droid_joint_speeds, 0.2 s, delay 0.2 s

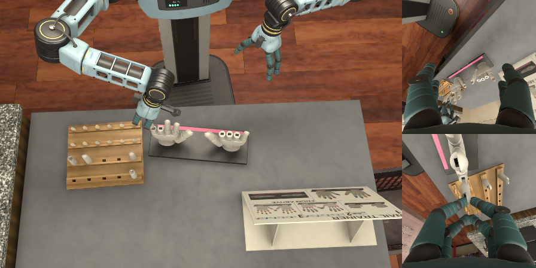R joints 109 39 -109 108 -86 97 -90, 441 -200 192, 0 -34 -94, 92 -37 13, 0, tips 18 -8 131, 19 9 131, -19 6 130, -19 -4 130. L joints 86 70 -61 139 104 -93 -74, 343 174 276, 15 -21 -96, 81 58 0, 112, tips 18 66 131, 19 -66 131, -19 -66 131, -19 66 131. Torso joints 718. Base. Camera 994 -103 1445, -35 6 -93, 16 99 0

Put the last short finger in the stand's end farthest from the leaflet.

[-0.05, -0.02, -0.02, 0.00, -0.04, -0.04, 0.02, 1.00, 0.000, 0.000, 0.000, 0.000, 0.000, 0.000, 0.000, 0.000, 0.000, 0.000, 0.000, 0.000, 0.00, 0.00, 0.00, 0.00, 0.00, 0.00, 0.00, 0.00, 0.000, 0.000, 0.000, 0.000, 0.000, 0.000, 0.000, 0.000, 0.000, 0.000, 0.000, 0.000, 0.000, 0.000, 0.000, 0.00]
